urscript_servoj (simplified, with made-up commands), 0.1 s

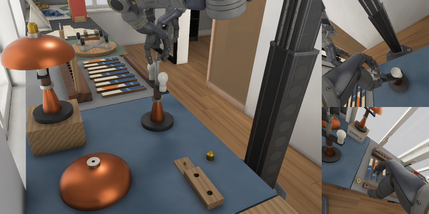R joints 94 49 -120 131 16 -71 45, 365 -208 1032, 0 0 -100, 100 3 0, 55, tips 15 12 124, 24 81 125, 6 82 125, -10 40 66, -22 40 59. L joints 13 72 -83 52 105 -100 -115, 467 52 1045, 0 0 -100, 91 42 0, 38, tips 16 -20 124, 23 -74 126, 6 -73 125, -10 -41 63, -22 -39 58. Torso joints 751. Base. Camera 643 876 1348, -19 -84 -51, -97 22 0
right: servoj([1.6402, 0.8597, -2.0885, 2.2786, 0.2808, -1.2313, 0.7866])
right: rq_move(109)
right: set_thumb([0.015, 0.012, 0.124])
right: set_index([0.024, 0.081, 0.125])
right: set_middle([0.006, 0.082, 0.125])
right: set_ring([-0.010, 0.040, 0.066])
right: set_little([-0.022, 0.040, 0.059])
left: servoj([0.2185, 1.2589, -1.4538, 0.9035, 1.8405, -1.7506, -2.0031])
left: rq_move(154)
left: set_thumb([0.016, -0.020, 0.124])
left: set_index([0.023, -0.074, 0.126])
left: set_middle([0.006, -0.073, 0.125])
left: set_ring([-0.010, -0.041, 0.063])
left: set_little([-0.022, -0.039, 0.058])
set_torso([0.751])
set_base([0.000, 0.000, 0.0000])

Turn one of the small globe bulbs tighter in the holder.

right: set_index([0.024, 0.082, 0.125])
right: set_little([-0.021, 0.040, 0.059])
left: servoj([0.2173, 1.2610, -1.4516, 0.9037, 1.8413, -1.7527, -2.0006])
left: set_middle([0.007, -0.074, 0.125])
left: set_ring([-0.010, -0.041, 0.065])
left: set_little([-0.022, -0.039, 0.059])
set_base([0.000, 0.000, 0.0003])
